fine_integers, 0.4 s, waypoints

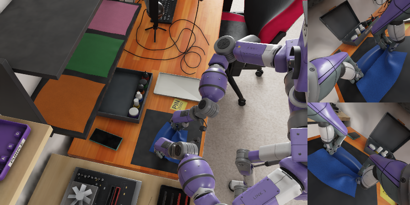R 483 -39 15, 2 2 -100, 100 -5 2, 0, tips 14 45 121, 16 59 124, 4 59 124, -12 56 121. L 521 93 17, 1 -3 -100, -89 46 -2, 0, tips 14 -52 123, 22 -50 126, 3 -49 126, -13 -47 122. Base. Camera 447 596 1128, 14 -56 -82, -97 -22 -1
48262,-3853,1536,-22782,-21579,-466,0,1384,4498,12107,1616,5932,12431,370,5931,12399,-1248,5571,12132,52133,9252,1697,16305,-26761,462,0,1352,-5239,12251,2177,-5035,12564,333,-4871,12557,-1282,-4680,12187,0,0,0

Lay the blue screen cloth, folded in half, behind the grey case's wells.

48229,-3930,1441,-22809,-21565,-444,0,1988,7195,10590,1956,3935,11630,474,5104,12058,-1250,5563,12133,51963,9250,2122,16285,-26742,480,0,2040,-8514,10185,1851,-2555,11260,562,-3556,11817,-1279,-4740,12183,11,28,-1
